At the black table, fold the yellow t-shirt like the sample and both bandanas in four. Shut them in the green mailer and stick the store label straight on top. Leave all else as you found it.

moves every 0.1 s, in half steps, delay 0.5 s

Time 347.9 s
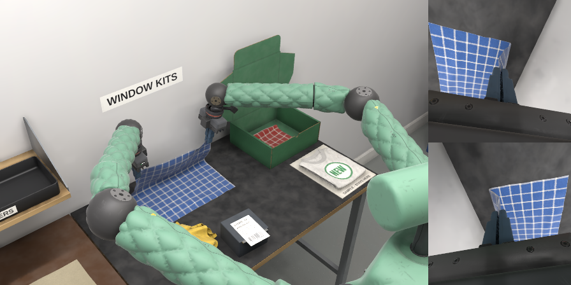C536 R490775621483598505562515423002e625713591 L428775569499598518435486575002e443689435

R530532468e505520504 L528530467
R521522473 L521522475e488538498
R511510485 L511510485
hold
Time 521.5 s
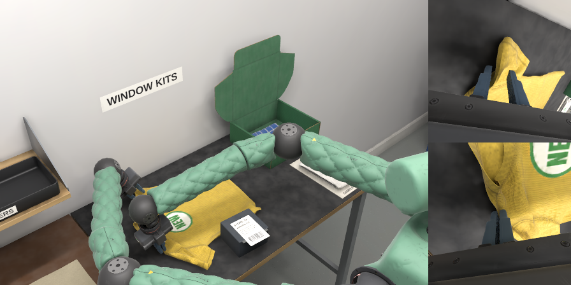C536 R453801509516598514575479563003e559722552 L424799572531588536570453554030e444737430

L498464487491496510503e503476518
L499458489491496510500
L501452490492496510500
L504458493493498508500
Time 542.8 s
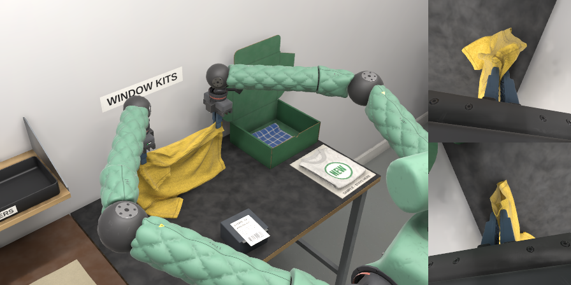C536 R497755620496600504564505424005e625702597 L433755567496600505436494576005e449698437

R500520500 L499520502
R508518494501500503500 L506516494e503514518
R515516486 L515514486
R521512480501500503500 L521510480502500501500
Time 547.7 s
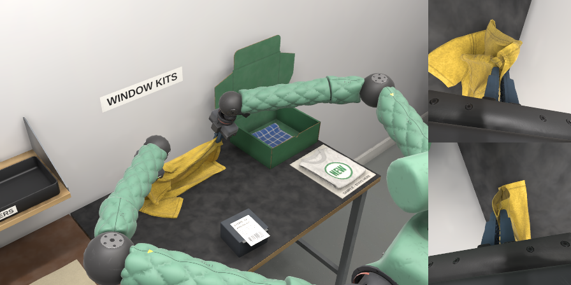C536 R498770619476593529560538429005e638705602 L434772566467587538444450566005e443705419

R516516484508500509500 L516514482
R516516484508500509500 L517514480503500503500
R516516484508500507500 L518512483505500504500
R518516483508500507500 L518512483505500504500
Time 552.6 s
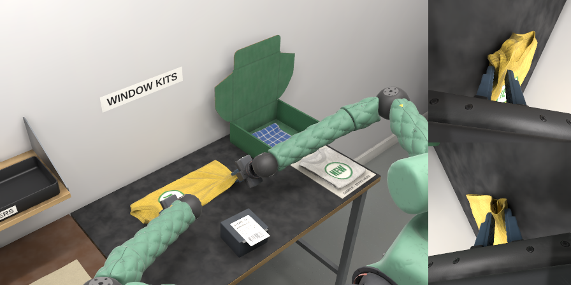C536 R515799599455571554546571446024e655721606 L451799546455571554455429554023e439721401

R526488473 L526486473
R526486473498500499500 L525486475498498499500
R523486476497500497500 L525484477497500497500
R521484480497500497503 L522484478497500497503
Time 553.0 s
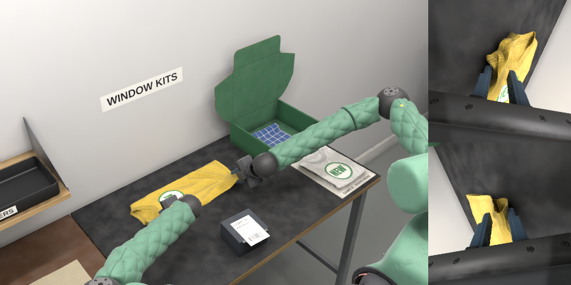C536 R516799598455571554546570446029e655721606 L452798544455571554454430554028e439721399

R519480481497500497500e502486501 L520482479497500497500
R516478482495500496507 L516478484495500496507
R514474484494500494500 L515474486493500496500
R513476487492500493504 L513476487492500493504
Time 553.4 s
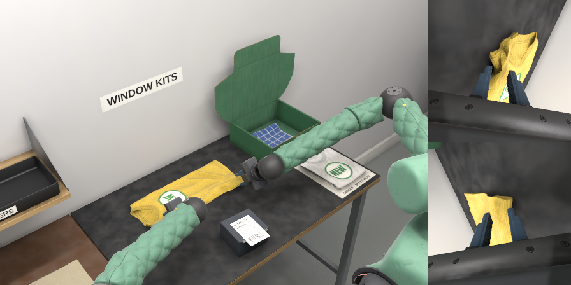C536 R521797592455572553546570445029e658720606 L457796539455571553454430554028e439720396

R512470489492500493500 L512472489492500493500
R512468489492500493504 L509470490492500493504
R509466490492500493500 L509466492492500493500
R506466494494500494500 L506466494494500494500
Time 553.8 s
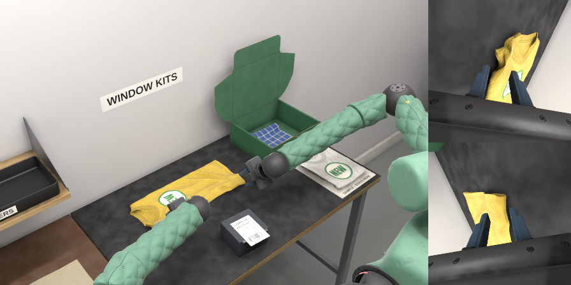C536 R524793588457574551548567443036e660716606 L460792535457574551452433557035e439717393

R506474496495500496500 L505472497493500496500
R505482497 L503482499
R504490499498500499500
L504496499500500500503
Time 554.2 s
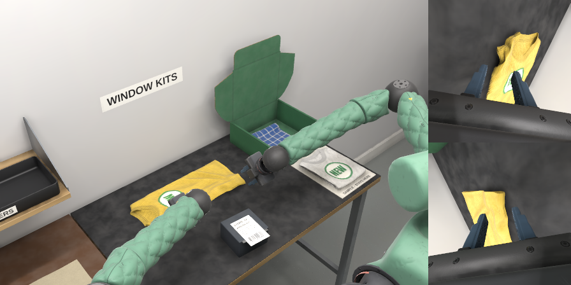C536 R526787586461579547551561439044e661712606 L462787533461579547449439560043e440713392

hold
hold
L503498499
hold
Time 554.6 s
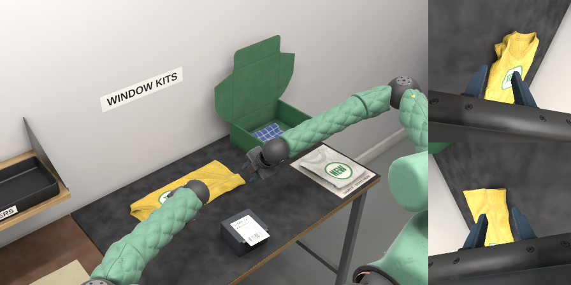C536 R526783585463582544553558438044e662710606 L462783532463582544447442563043e440711392

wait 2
R497492497498506499503 L497492508496506499500
R491486495494514498507 L492486516495514496505
R484480492490522499500 L487478527491522495500
R480478489488528498504 L485476533489528494508
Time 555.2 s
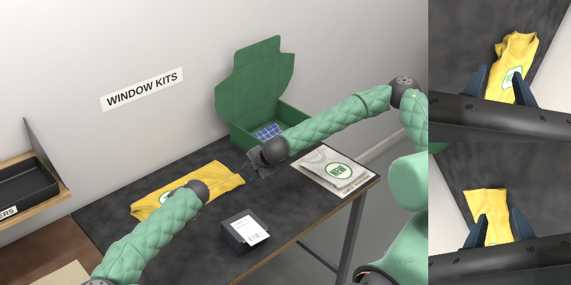C536 R526783585463582544553557437044e662710606 L462783532463582544447442563046e440711392

R478478489488532498500 L486472542489534494500
R477478488486532497504 L486476542489534494504
R477482488486532497500 L489478541489532494500e503486543
R475484487486532497504e439496488 L491480541487534494504
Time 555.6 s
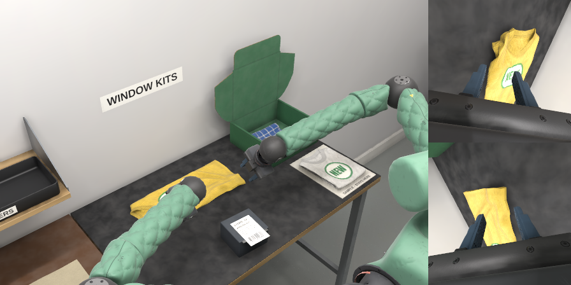C536 R524781585467584544547555431051e657709605 L460781535469584544452446569047e440710393

R475486487488532498500e442502489 L493484540487534494500
R475486487488532498503e446508491 L493486540489532494504
R473490485486532497500e441510487 L495488540489532494500
R471492486485532499504 L495492540487532494503
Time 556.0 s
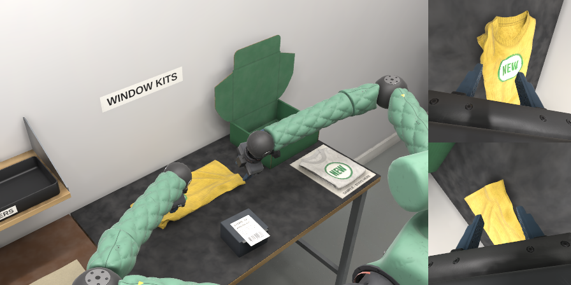C536 R519777582479588542531546417059e647708604 L457777544483589542468454583058e440706398

R471494486487532500500 L496494539487532494500
R471494486488532498503 L497492541489534494504
R469496486487532500500 L499496542489534496500
R468498483488532504504 L502500545489532501503e514510585
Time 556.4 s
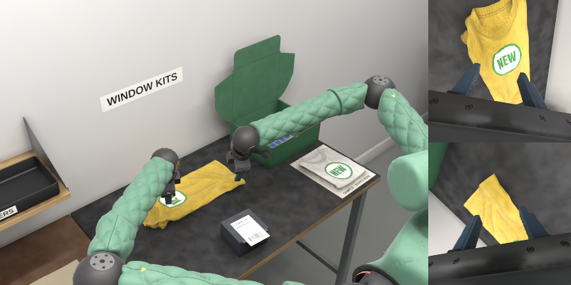C536 R512775579491593536508536407070e637707602 L455775554498593536490464593069e441705408

R463502484489532507500 L503502547488532504500
R462506481489532507503 L506502551488532504503
R459508482489530507500 L509508549488532504500
R456510479489530507503 L510512552488534504503
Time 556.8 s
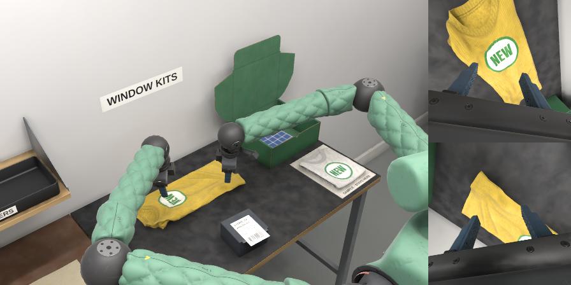C536 R506775577498596529489529405073e627709600 L454774561508596528508471595073e443707419

R456514481489532509500e453526482 L512514552488534504500
R458516480491532510503e453530482 L512516552488532504504
R461518483491532508500e458532482 L513518549489532507500
R464522482489530507503 L515522545489534507503e543522594
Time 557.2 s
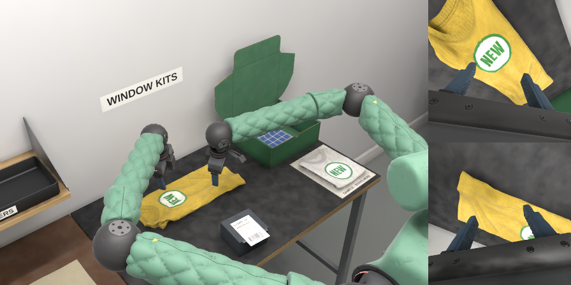C536 R498776574499598522466520408080e619713597 L454776571511598517531480593079e446708435

R469524486489530507500 L513528536488532504500e543524588
R471524486489530509500 L512524533488532504500
R480542489491526508500 L511542525490528505500
R484552492494522506500 L508550520494522504500
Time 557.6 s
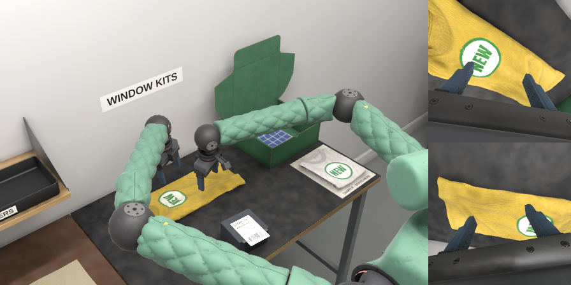C536 R488780570498599515445512417086e611717594 L457780582511599506553489584086e453710452

R490552492497514503500 L507554511497514503500
R495546496497508501500 L504546506499510504500e520538536
R499526497499504502500 L504526501e516524527
hold
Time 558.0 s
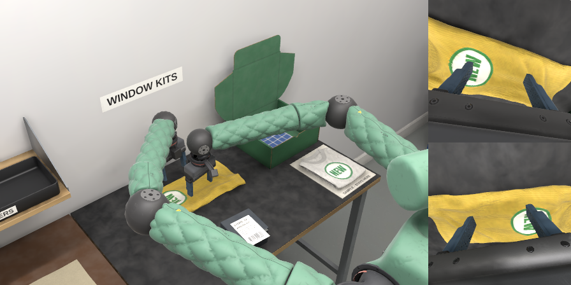C536 R482787568496600508429503430089e607723593 L459787589508600496571497570089e460713465

hold
hold
R504508501 L504510501
R503520503 L506522502
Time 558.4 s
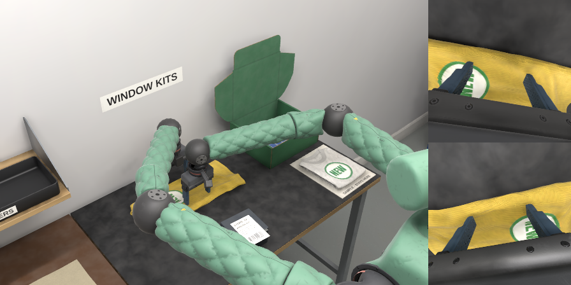C536 R480797567495600506424501436089e606729592 L459797591506600493577500564089e462718469

R504526506 L506528502
R503522505 L504522501
R504512501 L504514499
R503502499 L504502499
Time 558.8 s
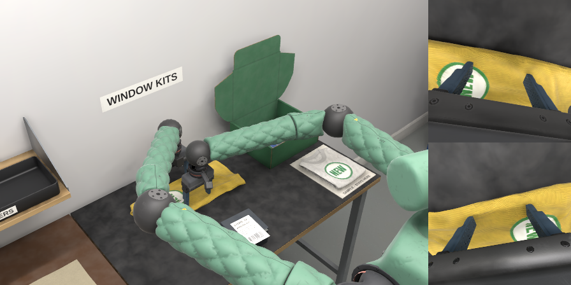C536 R480798567495600507424500436089e606730592 L460798591506600493577500564089e462718469

hold
hold
hold
L503498499
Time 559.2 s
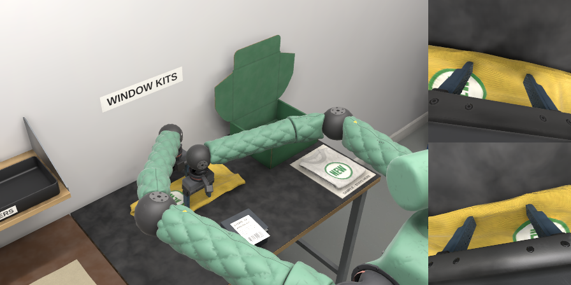C536 R480803568495600507424500436089e606733592 L460803592506600493576500564089e462721470

R503500499 L503500499
R503502499 L503502499
R502502501 L503504499
R502502501499500502493 L503504499500500500493
R503502499 L503506499
